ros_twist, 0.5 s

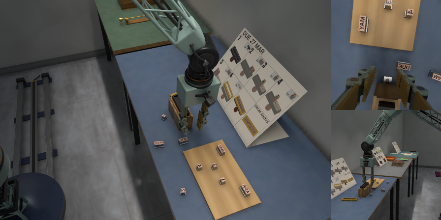R 889 -193 65, 0 0 -100, -100 1 0, 50. Camera 586 -728 818, 23 64 -74, 94 -33 0

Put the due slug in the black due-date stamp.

twist: {linear: {x: -0.074, y: -0.031, z: -0.008}, angular: {x: 0.00, y: 0.01, z: -0.01}}
gripper: {position: 0.050}
